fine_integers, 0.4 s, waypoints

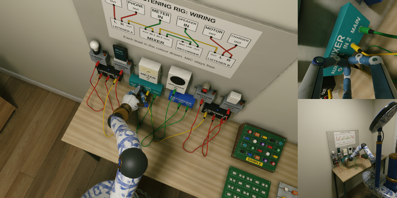R 671 135 113, 90 -7 -44, -43 8 -90, 6, tips 0 -8 129, 11 4 134, -12 6 134. Base. Camera 199 -93 1282, 35 13 -93, 38 -92 1
67060,13508,11252,-14421,16326,-9808,607,0,-776,12868,1127,410,13386,-1179,629,13382,0,0,0

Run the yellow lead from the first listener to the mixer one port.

67337,13506,11024,-14446,16328,-9797,0,0,-905,13068,368,255,12969,-374,234,12880,-4,0,0
